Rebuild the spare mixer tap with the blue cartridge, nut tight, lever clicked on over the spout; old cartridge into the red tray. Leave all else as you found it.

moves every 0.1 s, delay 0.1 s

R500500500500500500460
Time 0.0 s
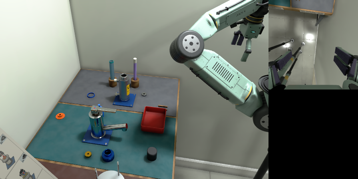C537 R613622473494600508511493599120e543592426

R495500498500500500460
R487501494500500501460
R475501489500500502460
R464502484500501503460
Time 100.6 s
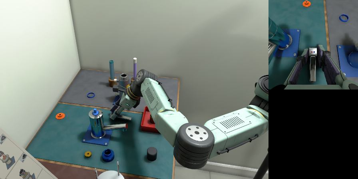C537 R477683442445583510517500598028e539626351

R500499500
R500492500
R500483499
R498471495500500499500
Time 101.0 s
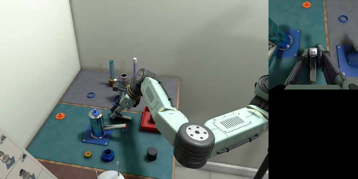C537 R477681443445583510518500598026e539625351

R494461489500500498500
R491456484500500497500
R489453480499500496500e509477496
R487455478499500495500e508478498
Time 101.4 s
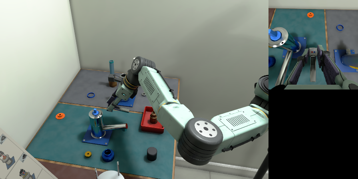C537 R474665438447584510518499598025e541619349

R486455475499500495500e507482498
R484457472499500495500e506485499
R483462469499500494500e504487501
R482475469499500494500e502492502
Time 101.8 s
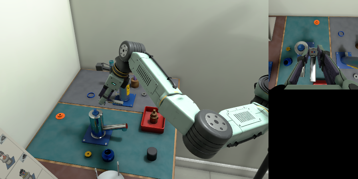C537 R469648428453588509518500598025e544611348

R484490472499500495500e501498500
R490504483499500497500
R496512494
R500510500
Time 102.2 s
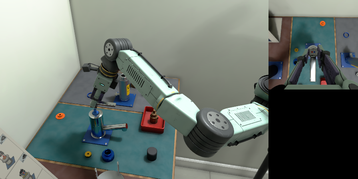C537 R462643418460591508518500598025e545610348

R500504500
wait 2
R500500500
R500501500
R500502500500499500500
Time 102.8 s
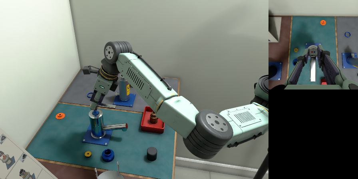C537 R462645418460591507518500598025e545611347

R500504500
R500504500
R500505500
R501505500
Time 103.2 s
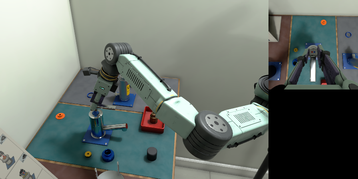C537 R462647418460591507517500599025e544612347

R501505500
R500505500
R500505500
R500505500
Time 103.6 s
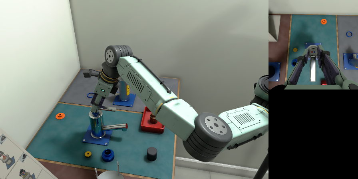C537 R462649418460591507517500599025e544613347

R500503500
hold
hold
R500503500
R500506500
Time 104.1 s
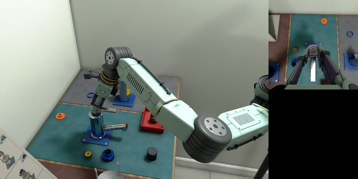C537 R462650418460591507517500599025e544614346

R500509500
R500512500e501502498
R500514500
R499516500
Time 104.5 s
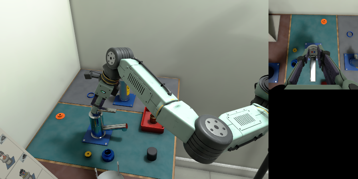C537 R462650418458591507517500599025e545614346

R499517500
R499518500
hold
hold
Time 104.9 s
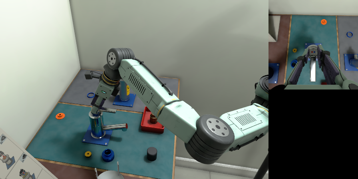C537 R462650418457590507517500599025e545614346

R499514500
R499510500
R499507500
R499504500
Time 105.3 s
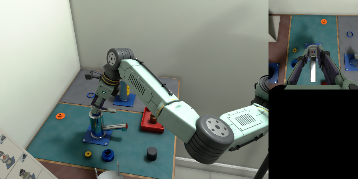C537 R462650418458590507517500598025e545614346

hold
R499503500
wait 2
R499501500
R499500500
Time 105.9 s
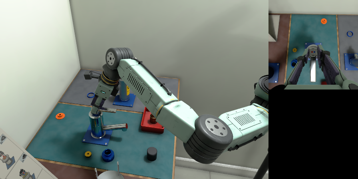C537 R462650418459591507518500598025e545614346

hold
R499499500
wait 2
R499500500500500500534
hold
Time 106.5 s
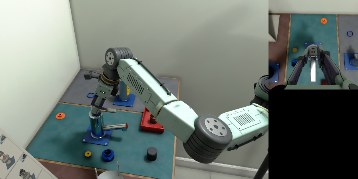C537 R462650418460591507518500598025e545614346

hold
R500500500500499499500
hold
R501499500
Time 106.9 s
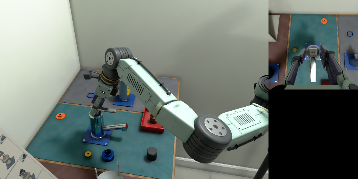C537 R462650418460591507517500599049e544614346

R502492500
R504483500
R509471499500500502500e508484498
R515462498501500503500e512480495
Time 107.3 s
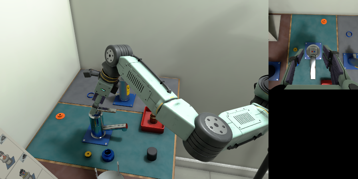C537 R462648418460591507517500599060e545612347

R521459497501500505500e517481490
R523464497501500506500e519484487
R519474497500500505500e515490489
R513482498500500504500e507499493
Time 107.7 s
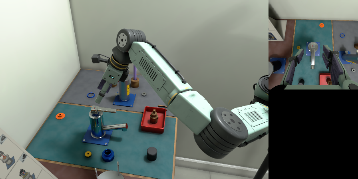C537 R471631416454588508517500599060e551605343

R507491499e501504497
hold
hold
hold
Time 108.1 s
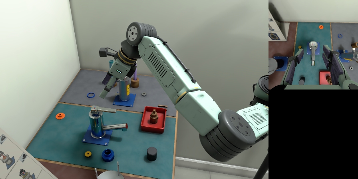C537 R474626415450586508517500599060e553605341

hold
hold
hold
hold
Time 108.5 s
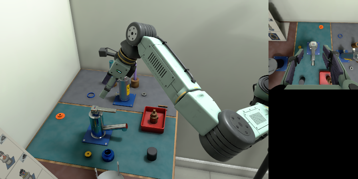C537 R474627415451587508517500599060e553605341

hold
hold
hold
hold
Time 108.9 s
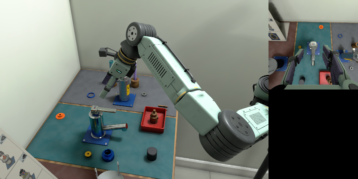C537 R474627415451587508517500599060e553605341

done
